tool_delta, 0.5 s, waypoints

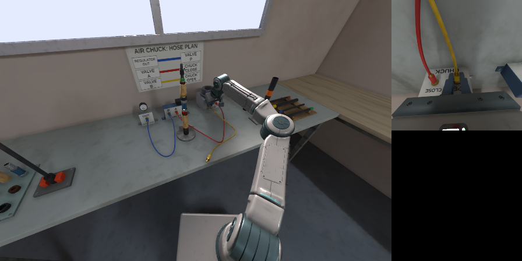R 95 482 768, -18 89 43, -92 0 -39, 13. Base. Camera 541, 0 68 73, 100 0 0

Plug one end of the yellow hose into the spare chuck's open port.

R502499498500500500511 B499500500
